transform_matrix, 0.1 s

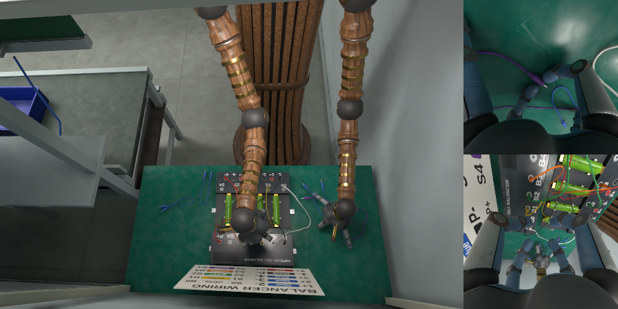R 755 -96 264, -7 11 -99, -84 54 12, 56, tips 0 -37 178, 38 0 179, 0 38 179, -38 0 179. L 668 268 0, 0 0 -100, 50 -87 0, 21, tips 0 20 162, 146 0 158, 0 -21 162, -146 0 157. Base. Camera 934 -63 1466, -39 -11 -92, -4 99 -10
right matrix: -0.545 -0.836 -0.069 0.755 -0.837 0.536 0.112 -0.096 -0.057 0.119 -0.991 0.264; gripper: 0.056; thumb: 0.000 -0.037 0.178; index: 0.038 0.000 0.179; middle: 0.000 0.038 0.179; ring: -0.038 0.000 0.179
left matrix: 0.868 0.496 0.003 0.668 0.496 -0.868 0.004 0.268 0.004 -0.002 -1.000 0.000; gripper: 0.021; thumb: 0.000 0.020 0.162; index: 0.146 0.000 0.158; middle: 0.000 -0.021 0.162; ring: -0.146 0.000 0.157
base: 0.000 0.000 0.000

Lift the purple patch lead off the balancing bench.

right matrix: -0.545 -0.836 -0.069 0.755 -0.837 0.536 0.113 -0.095 -0.057 0.119 -0.991 0.264; thumb: 0.000 -0.037 0.179
left matrix: 0.868 0.497 0.001 0.668 0.497 -0.868 0.004 0.268 0.003 -0.003 -1.000 -0.002; gripper: 0.013; thumb: 0.000 0.016 0.163; index: 0.146 0.000 0.157; middle: 0.000 -0.017 0.163; ring: -0.147 0.000 0.157
